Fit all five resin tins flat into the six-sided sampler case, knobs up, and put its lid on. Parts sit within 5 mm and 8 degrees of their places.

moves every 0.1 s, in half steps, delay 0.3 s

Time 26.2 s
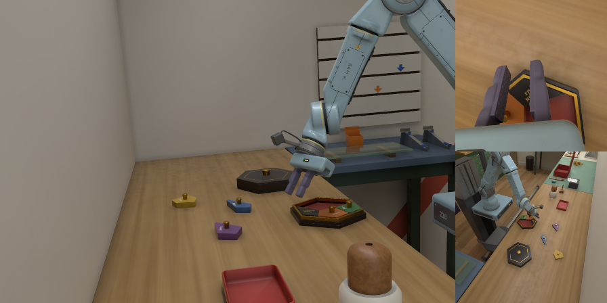C511 R530580519449579466445500583024e600471531

R433504484500536500500
R435506485500534500500
R438508487502532501500
R449510488502528501500
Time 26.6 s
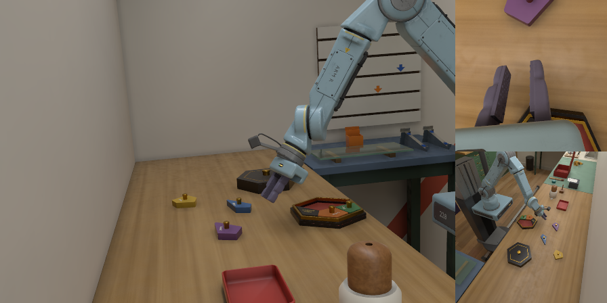C511 R516580516441578481469499595024e595475522

R466512491500520500500
R479514497500510500500
R489508498502504501500
hold
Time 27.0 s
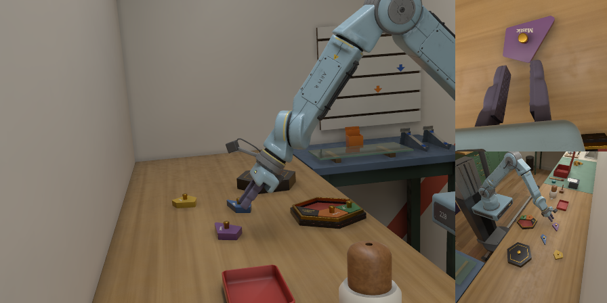C511 R503582513438578496492499600024e589481513

R500500500
hold
R500502500
R494510499
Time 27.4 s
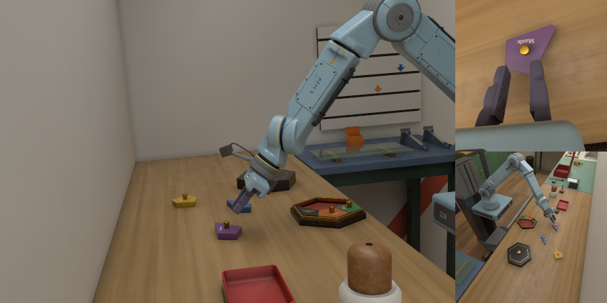C511 R500584512438578500498498600024e588484510

R487518499
R480526498
R478530498
R478528498
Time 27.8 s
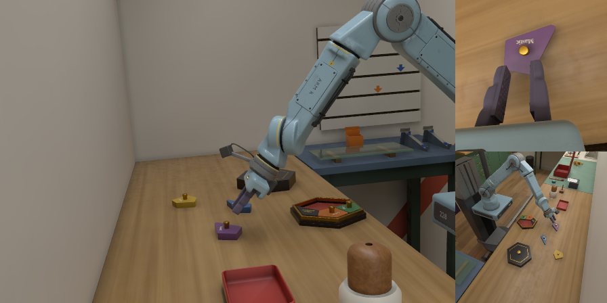C511 R499584512438578500497498600024e587485509

R485524498
R491514499
R494508499
hold
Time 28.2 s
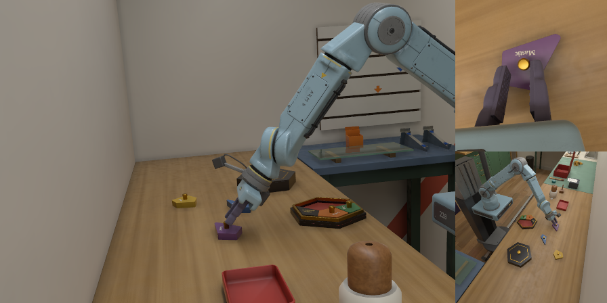C511 R495591512438578500497498600024e582491509

hold
R500500500500500500476
hold
hold
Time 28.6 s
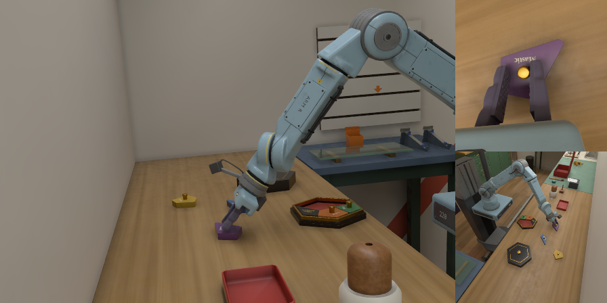C511 R493593511438578500497498600024e581493508

hold
hold
hold
hold
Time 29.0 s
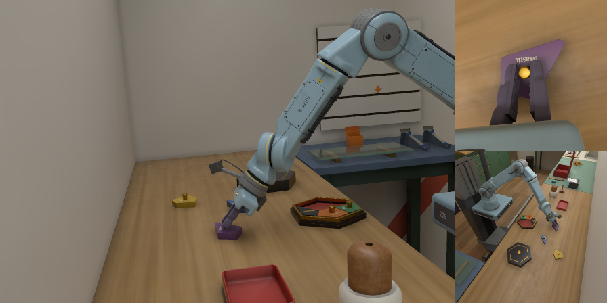C511 R493593511438578500497498600013e581493508

hold
R502486501500498500500
R510470503500496500500
R536456514500488500500
R565456524500476500500
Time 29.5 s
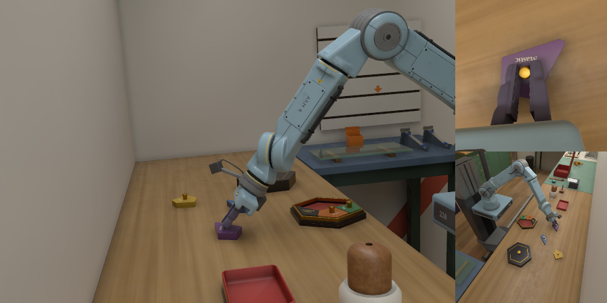C511 R493592511438578499497498600012e581492509

R585466536498468499500
R595482540498466499500e545448566
R598492539500464500500e541458561
R603498538500462500500
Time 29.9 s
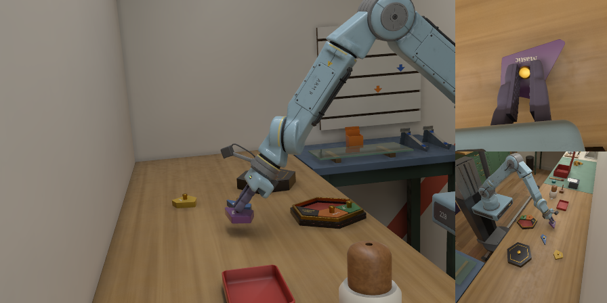C511 R503584515438578492485498599012e587484515

R602500539499464497500
R598502539499466497500
R587504533498468499500
R578506530500472500500
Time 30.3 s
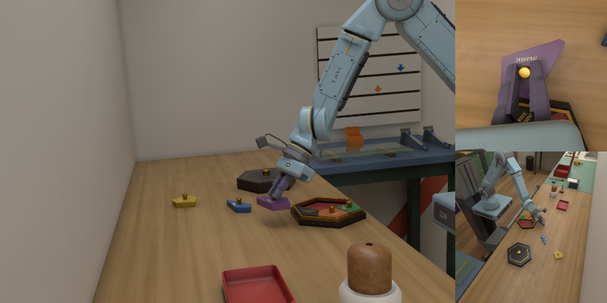C511 R525582524443578475459499591012e596474528

R562506525500476500500
R547508519500482500500
R526514511
R510514503
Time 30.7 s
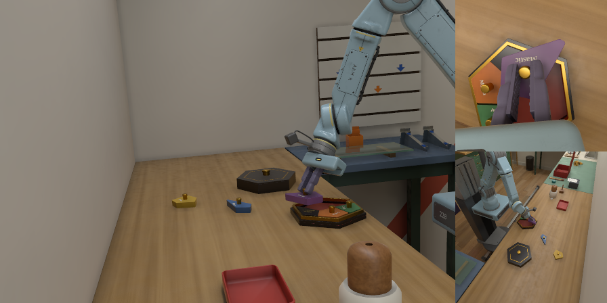C511 R543583531450578463440499580012e602470538

R500508500
hold
R500500500
hold
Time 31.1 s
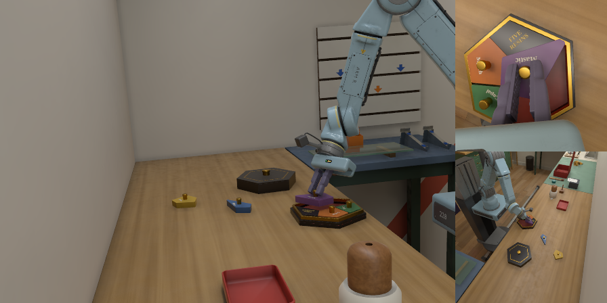C511 R548585532453579460435500576012e602470541

hold
R500504500
R499506502498498499500
R500508500
R500506500500500500500
R500506500
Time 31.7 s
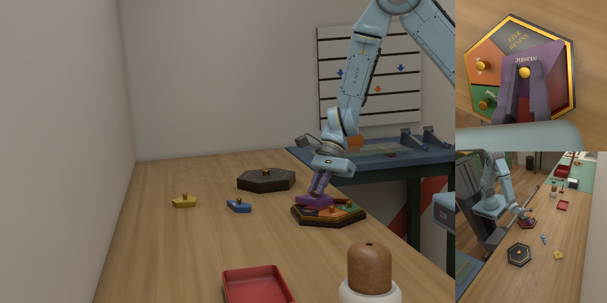C511 R548585532452579460435500576012e602470541

R500508500
R500510500
R500508500
R500508500
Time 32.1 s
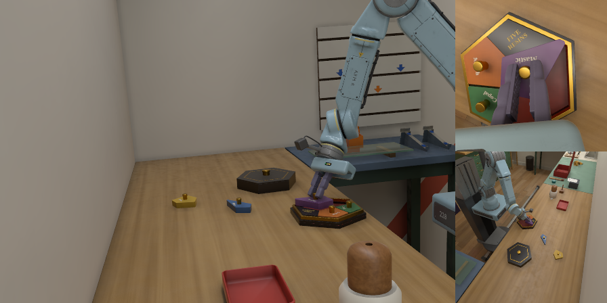C511 R548587532453579460435500576012e601471542

R499510497
R499510497
R499508497
R498504499
